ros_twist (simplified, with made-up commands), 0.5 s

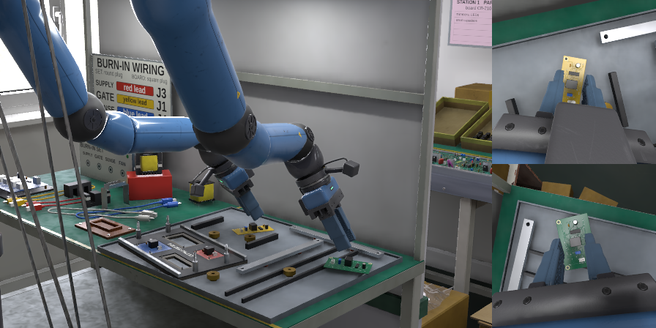R 625 -142 67, 23 -42 -88, -92 -40 -4, 31. L 667 149 55, 48 -22 -85, -41 -91 0, 29. Base. Camera -534 -978 572, 70 67 -24, 69 -72 0

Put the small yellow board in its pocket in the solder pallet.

right_twist: {linear: {x: 0.009, y: -0.018, z: -0.011}, angular: {x: -0.03, y: 0.05, z: 0.08}}
right_gripper: {position: 0.031}
left_twist: {linear: {x: 0.001, y: 0.000, z: 0.000}, angular: {x: 0.00, y: 0.00, z: 0.00}}
left_gripper: {position: 0.029}
cmd_vel: {linear: {x: 0.000, y: 0.000}, angular: {z: 0.000}}
